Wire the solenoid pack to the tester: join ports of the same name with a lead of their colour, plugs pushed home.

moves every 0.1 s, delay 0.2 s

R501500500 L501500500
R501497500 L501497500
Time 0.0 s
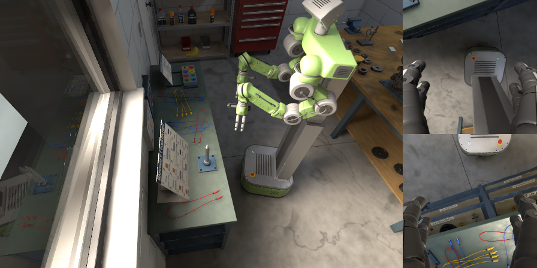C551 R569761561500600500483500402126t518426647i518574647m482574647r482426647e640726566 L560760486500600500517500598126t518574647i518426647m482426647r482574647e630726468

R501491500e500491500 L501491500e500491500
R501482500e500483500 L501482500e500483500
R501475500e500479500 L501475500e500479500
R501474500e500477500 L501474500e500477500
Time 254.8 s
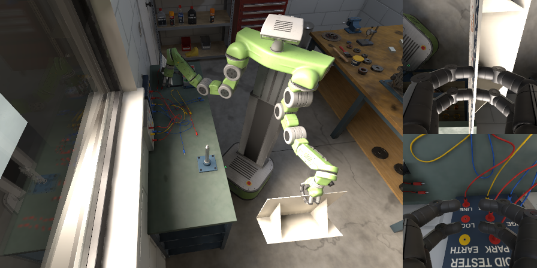C551 R433759578467594497510500400023t519481631i518519630m482520631r482481631e509746551 L636775366500600499510499401000t518513629i518498628m482498629r482513629e629738439

R509500439499498503500
R504505444499498499500
R498510452500498494500
R491513463500498490500
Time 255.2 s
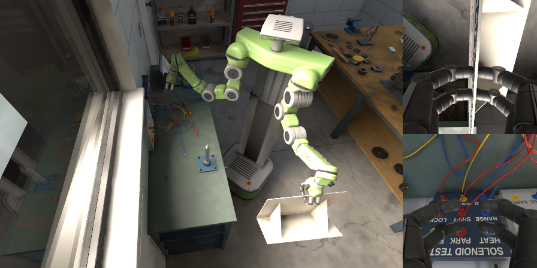C551 R437758554462593496512501401023t519481631i518519630m482520631r482481631e515751540 L636776366500600499510499401000t518513629i518498628m482498629r482513629e629738439

R488515474501499488500
R488513486501500488500
R490510495501500490500
R495505499 Lr500482489
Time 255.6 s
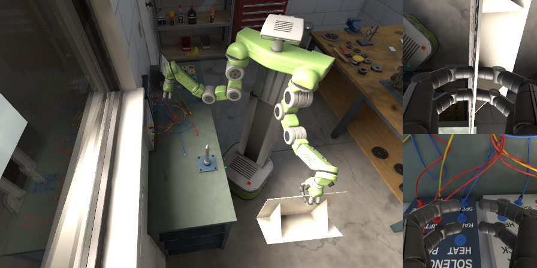C551 R433763540476597497514501401023t519481631i518520630m482520631r482481631e510746535 L636776366500600499510499401000t518513629i518498628m482498629r482513629e629738439

Re506480498
R501499501500500500500
hold
hold
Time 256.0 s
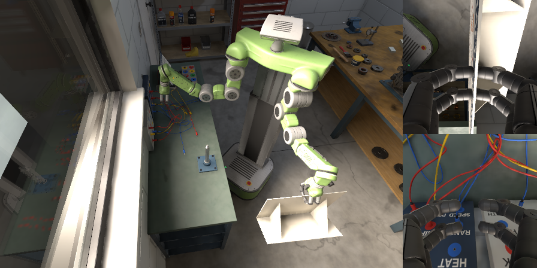C551 R431765539483598498514500401023t519481631i518519630m482520631r482481631e508743535 L636775366500600499510499401000t518513629i518498628m482498629r482513629e629738439

R501500501
hold
R501498501 L501497501
R501493501e500493500 L501492501e500493500
R501486501e500486500 L501485501e500486500
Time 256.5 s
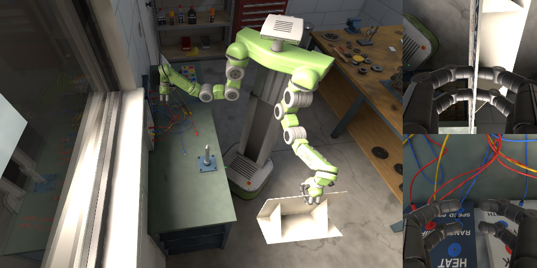C551 R431765539483599498514500401023t519481631i518519630m482520631r482481631e508743535 L636775366500600499510499401000t518513629i518498628m482498629r482513629e629738439

R501479501e500479500 L500477501e500479499
R501474501e500474500 L500472501e500475499
R501470501e499471500 L501469500e500472499
R501473501e499474500 L501473501e500474499
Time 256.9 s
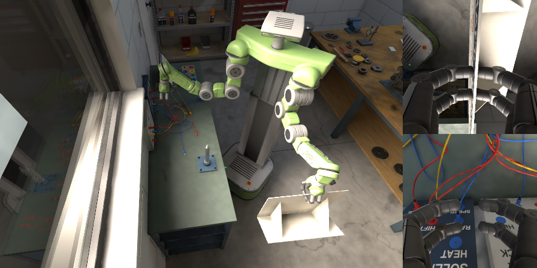C551 R432759539483599498514500401023t519481631i518519630m482520631r482481631e508735535 L636769366500600499510499401000t518513629i518498628m482498629r482513629e629730439

R500477501e499478500 L501476501e500477500
R500479501e500480500 L500478501e500479500
R501478501e500479500 L500478500e500479499
R501477501e500478500 L501477501e500478499
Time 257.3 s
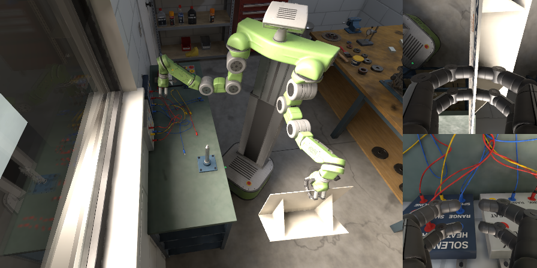C551 R431748540483599498514500401023t519481631i518519630m482520631r482481631e508725535 L636758366500600499510499401000t518513629i518498628m482498629r482513629e629720439

R501478501e500478500 L501477501e500478500
R501477501e500478500 L501476501e500478500
R501478501e500479500 L501477501e500478499
R501480501e500481500 L501479501e500480500
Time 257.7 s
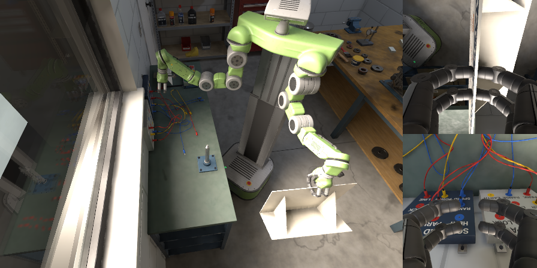C551 R431739540483599498514500401023t519481631i518519630m482520631r482481631e508716535 L636749366500600499510499401000t518513629i518498628m482498629r482513629e629711439

R501486500e501485499 L501484501e499484500
R501493500e501491499 Le499491500
R500497501e500497500
hold
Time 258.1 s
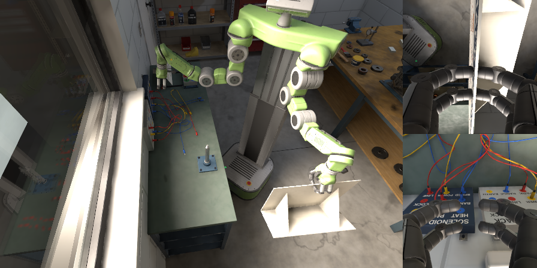C551 R432732539483599498514500401023t519481631i518519630m482520631r482481631e508709535 L636742366500600499510499401000t518513629i518498628m482498629r482513629e629704439

Re500500500 Le499499500
hold
hold
R505502499500498500500
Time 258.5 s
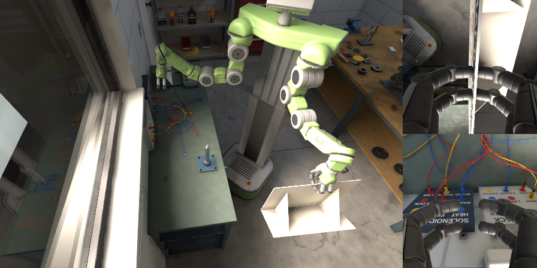C551 R431732540483599498514500401023t519481631i518519630m482520631r482481631e508709535 L636742366500600499510499401000t518513629i518498628m482498629r482513629e629704439

R509506496500495499500
R516514490500491499500e518504496
R524521485500487498500e526507494
R533528480500483498500 L501498500
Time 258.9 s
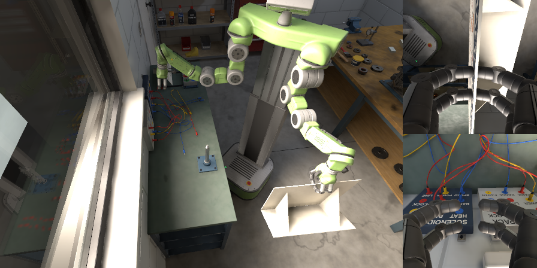C551 R435735538484599497520500402023t519481631i518519630m482520631r482481631e512711534 L636742366500600499510499401000t518513629i518498628m482498629r482513629e629704439

R539534476501479497500
R542538473501477496500
R542539472502477496500
R542539473502477497500
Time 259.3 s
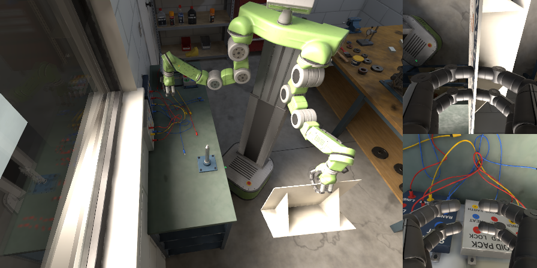C551 R447746529488599495543501410023t519481631i518519630m482520631r482481631e527718531 L637742366500600499510499401000t518513629i518498628m482498629r482513629e629704439

R542540473502476497500
R543540473502476497500
R543539473502477497500
R542539473502477497500
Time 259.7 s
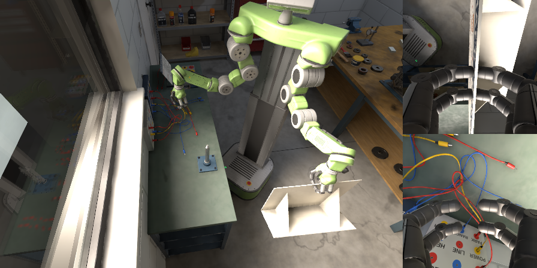C551 R465763517494600495570501429023t519481631i518519630m482520631r482481631e543726530 L637742366500600499510499401000t518513629i518498628m482498629r482513629e629704439

R541538473502477497500
R537534476502479498500
R532529480502483499500e519503510
R523521486501488499500e512503508
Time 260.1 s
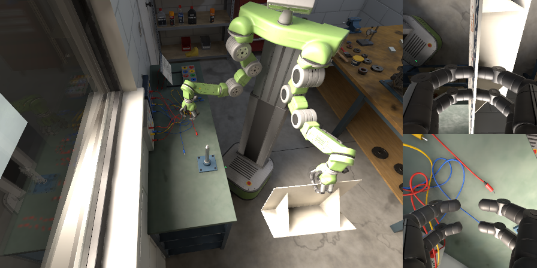C551 R482779506499600498590500456023t519481631i518520630m482520631r482481631e555730533 L637742366500600499510499401000t518513629i518498628m482498629r482513629e629704439

R515514492500492499500e507503505
R507506497e503503502
R503502499
hold
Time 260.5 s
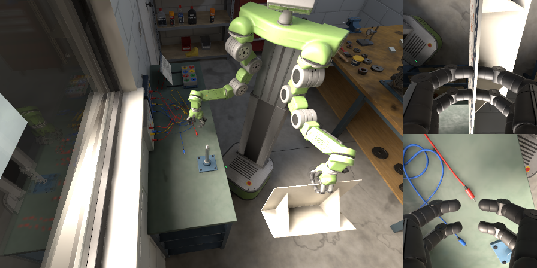C551 R491787500500600500596500471023t519481631i518519630m482520631r482481631e559731536 L637742366500600499510499401000t518513629i518498628m482498629r482513629e629704439

R500499501500499500500 L500498502
hold
hold
R500500502
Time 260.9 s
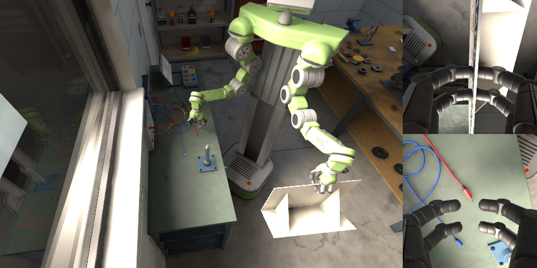C551 R491787500500600500596500472023t519481631i518519630m482520631r482481631e559731536 L637742366500600499510499401000t518513629i518498628m482498629r482513629e629704439

hold
R500500502
R499500502
hold
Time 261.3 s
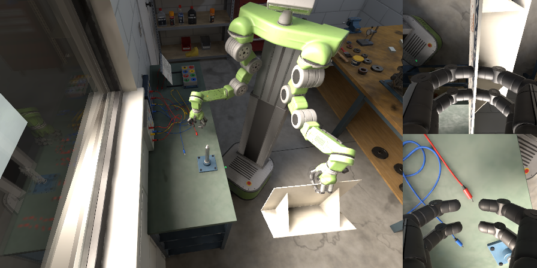C551 R491787500500600500596500472023t519481631i518519630m482520631r482481631e559731536 L637742366500600499510499401000t518513629i518498628m482498629r482513629e629704439

R500500502
R500500502
hold
hold
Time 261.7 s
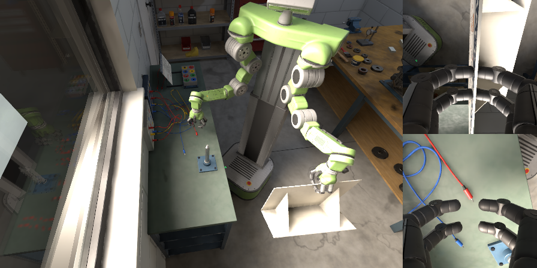C551 R491787500500600500596500472023t519481631i518519630m482520631r482481631e559731536 L637742366500600499510499401000t518513629i518498628m482498629r482513629e629704439

hold
hold
hold
hold
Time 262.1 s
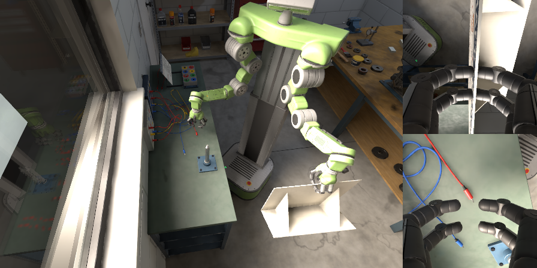C551 R491787500500600500596500472023t519481631i518519630m482520631r482481631e559731536 L637742366500600499510499401000t518513629i518498628m482498629r482513629e629704439

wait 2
R500501501500498500500
R500503501500494500500
R500505501499488500500
R500507501499484500500
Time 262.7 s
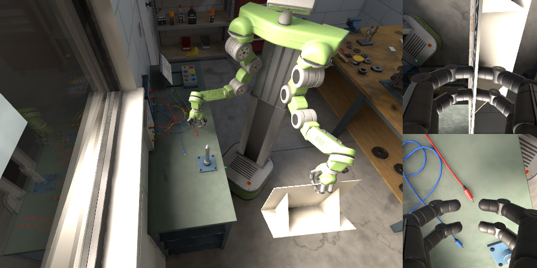C551 R491788500500600500597500475023t519481631i518519630m482520631r482481631e559731536 L637742366500600499510499401000t518513629i518498628m482498629r482513629e629704439

R501508501500482500500
R501508501500482500500
R500506501500485500500
R500504502500490500500
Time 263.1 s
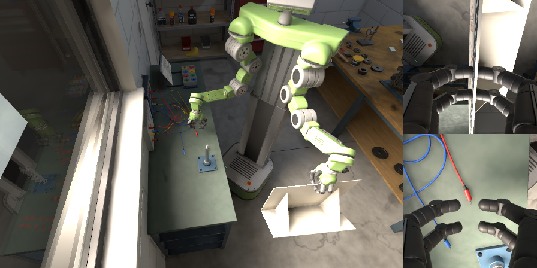C551 R491791500500600500600500502023t519481631i518519630m482520631r482481631e559731536 L637742366500600499510499401000t518513629i518498628m482498629r482513629e629704439

hold
hold
R500500501
hold
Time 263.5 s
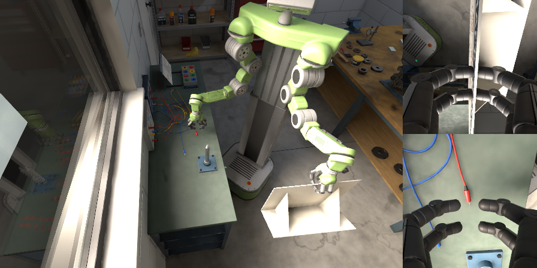C551 R491792500500600500600500508023t519481631i518519630m482520631r482481631e559731536 L637742366500600499510499401000t518513629i518498628m482498629r482513629e629704439

R500501501
R499505504499498500500
R498512507499496500500
R496522511500493500500
R496530514500491500500
R496532513500492500500
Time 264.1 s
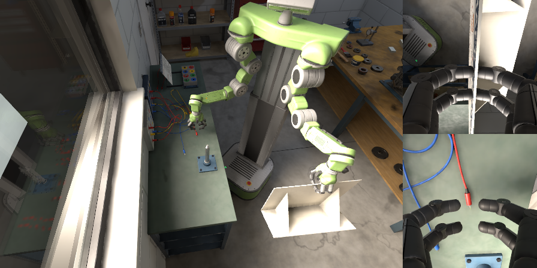C551 R490797502501600500599499513023t519481631i518519630m482520631r482481631e559732536 L637742366500600499510499401000t518513629i518498628m482498629r482513629e629704439

R497529510500494501500
R498523506
R500518504
R500512501
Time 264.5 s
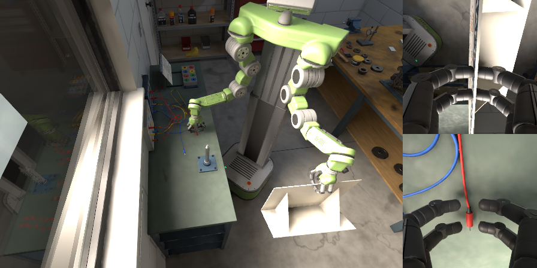C551 R489809506501600500597499522023t519481631i518519630m482520631r482481631e559735535 L636742366500600499510499401000t518513629i518498628m482498629r482513629e629704439

R500509501
R500506501
R500503501
hold
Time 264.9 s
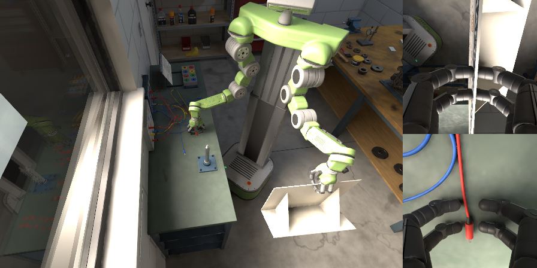C551 R489813506500600500598500522022t519481630i518519630m482519630r482481630e559736535 L637742366500600499510499401000t518513629i518498628m482498629r482513629e629704439

hold
Rt500502500i500498500m500498500r500502500
Rt500504500i500496500m500496500r500505500
hold
Rt500503501i500496501m500496501r500504501
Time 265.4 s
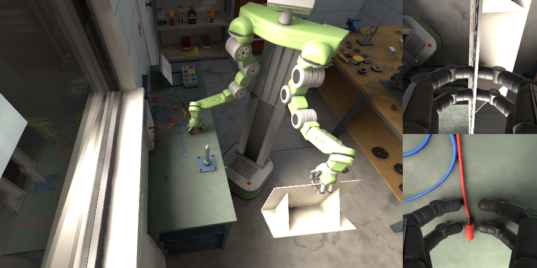C551 R489813506500600500598500522019t519483630i518518630m482518630r482483630e559736535 L637742366500600499510499401000t518513629i518498628m482498629r482513629e629704439

Rt500503501i500496501m500496501r500504501
Ri500496501m500496501r500504501
Rt500503500i500495500m500495500r500505500
Rt500503500i500495500m500501500r500499500
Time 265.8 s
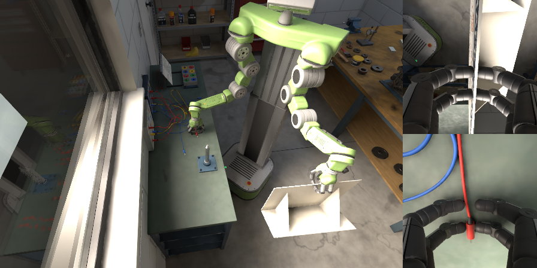C551 R488813506500600500598500522010t519487631i518513630m482513630r482488631e559736535 L637742366500600499510499401000t518513629i518498628m482498629r482513629e629704439

Rt500504500i500495500m500501500r500499500
Rt500504500i500495500
Rt500504500i500496500
Ri500495500
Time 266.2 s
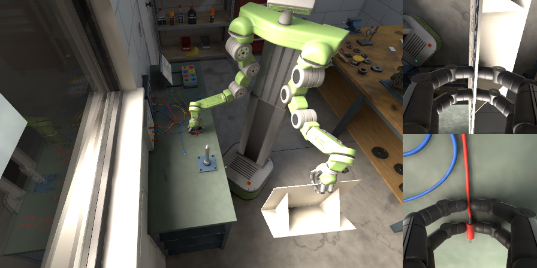C551 R488813506500600500598500522001t519491630i518508630m482514630r482487630e559736535 L637742366500600499510499401000t518513629i518498628m482498629r482513629e629704439

Rt500501500
Rt500504497i500493496m500493497r500507497
Rt500512491i500481486m500480488r500520487
Rt500520484i500472475m500471477r500529477
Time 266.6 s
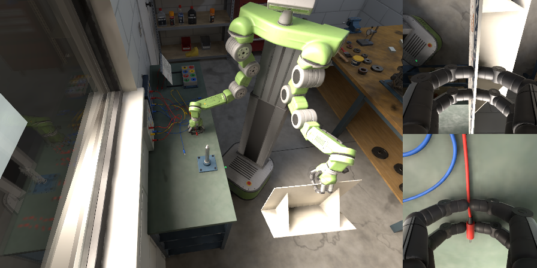C551 R489813506500600500598500522000t519491630i518507630m482513630r482488630e559736535 L637742366500600499510499401000t518513629i518498628m482498629r482513629e629704439

Rt500520483i500471473m500470475r500530475
Rt500519485i500472475
Ri500473476m500470477r500529477
hold
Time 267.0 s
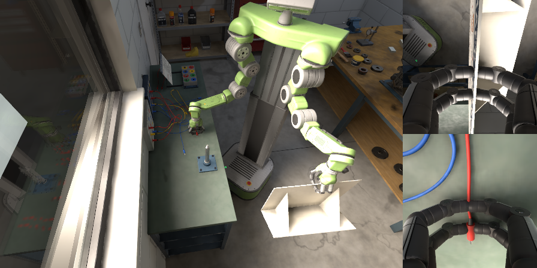C551 R489813506500600500598500522000t519495628i518504628m482511628r482490628e559736535 L637742366500600499510499401000t518513629i518498628m482498629r482513629e629704439

hold
R500497501
R499493501
R498484501500501500500
R496474501500503500500
R494462500499506500500
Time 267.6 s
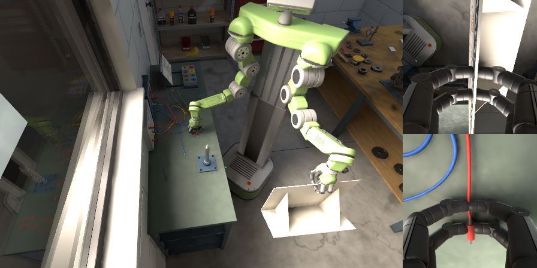C551 R488810506500600500598500522000t519495628i518504628m482511628r482490628e559735535 L636742366500600499510499401000t518513629i518498628m482498629r482513629e629704439

R490453499499509500500
R486446499500513499500
R482442498500516499500
R476446497499520499500
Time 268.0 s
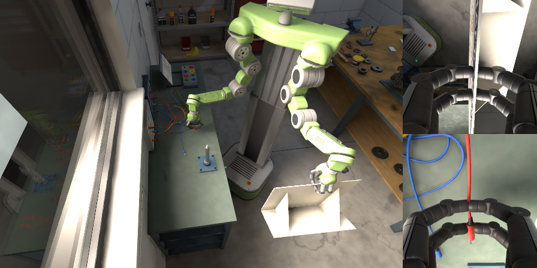C551 R485792506500600499600500510000t519495628i518504628m482511628r482490628e557732534 L637742366500600499510499401000t518513629i518498628m482498629r482513629e629704439

R471454497499525500500
R465466496499531500500
R460478495499536500500
R454489494499541500500
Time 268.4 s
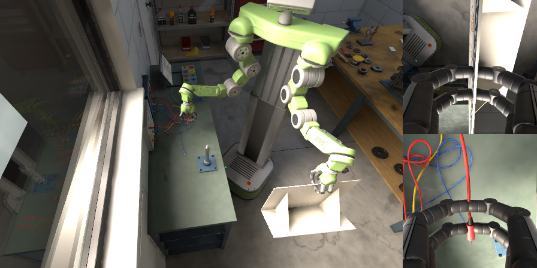C551 R473773504499600498597500475000t519495628i518504628m482511628r482490628e545728529 L637742366500600499510499401000t518513629i518498628m482498629r482513629e629704439

R450497494499545500500
R448504494499546501500
R449510494499545501500
R454517494499540502500
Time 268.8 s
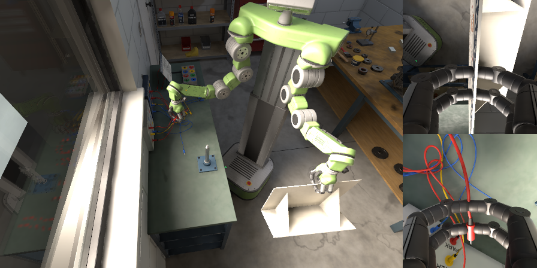C551 R453771501498600498564500424000t519495628i518504628m482511628r482490628e526728524 L636742366500600499510499401000t518513629i518498628m482498629r482513629e629704439

R460522495500533502500
R470524496500524502500
R479522498499516502500
R489517499499508502500
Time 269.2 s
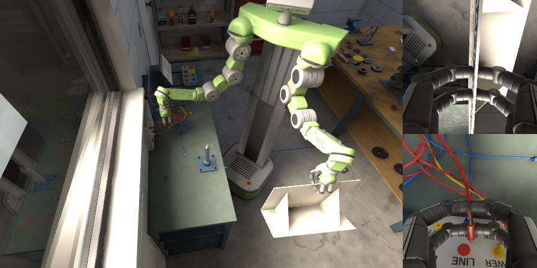C551 R436779498497600500521500402000t519495628i518504628m482511628r482490628e511728520 L636742366500600499510499401000t518513629i518498628m482498629r482513629e629704439

R495511500
hold
R501502501
hold
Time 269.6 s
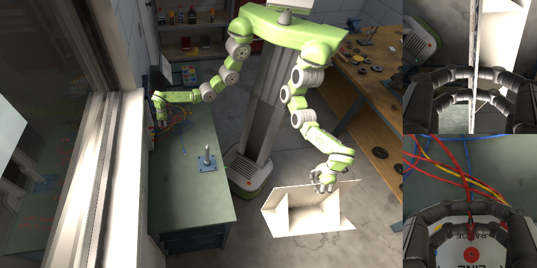C551 R433785498496600499514500401000t519495628i518504628m482511628r482490628e509728520 L636742366500600499510499401000t518513629i518498628m482498629r482513629e629704439

hold
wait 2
R501499500
hold
hold
